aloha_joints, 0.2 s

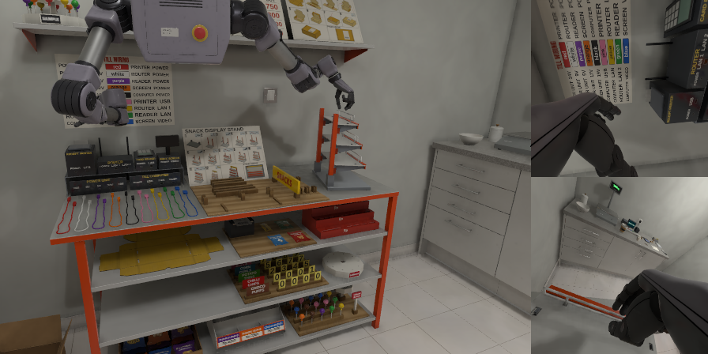R joints 36 42 58 0 -92 81, 475 -721 390, 7 4 -100, -24 -97 -6, 17, tips 15 31 124, 22 63 126, 5 63 125, -11 40 66, -27 37 59. L joints -48 11 128 -70 -54 31, 235 435 354, 5 86 -51, -98 -6 -21, 96, tips 15 12 123, 26 -105 124, 5 -106 125, -16 -106 122, -40 -102 103. Torso joints 717. Base. Camera -1224 -105 555, 95 -13 -29, -13 -99 2
[-0.835, 0.193, 2.231, -1.217, -0.950, 0.543, 1.00, 0.015, 0.012, 0.123, 0.026, -0.105, 0.124, 0.005, -0.106, 0.125, -0.016, -0.106, 0.122, -0.040, -0.102, 0.103, 0.625, 0.726, 1.009, 0.002, -1.605, 1.407, 0.17, 0.015, 0.031, 0.124, 0.022, 0.063, 0.126, 0.005, 0.063, 0.125, -0.011, 0.040, 0.066, -0.027, 0.037, 0.059, 0.717, 0.000, 0.000, 0.000]

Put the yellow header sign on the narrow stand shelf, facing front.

[-0.837, 0.196, 2.232, -1.217, -0.952, 0.546, 1.00, 0.015, 0.012, 0.123, 0.026, -0.105, 0.124, 0.005, -0.106, 0.125, -0.016, -0.106, 0.122, -0.040, -0.102, 0.103, 0.559, 0.671, 1.157, -0.096, -1.709, 1.385, 0.17, 0.015, 0.031, 0.124, 0.022, 0.062, 0.126, 0.005, 0.063, 0.125, -0.012, 0.040, 0.066, -0.027, 0.038, 0.059, 0.716, 0.000, 0.000, 0.000]
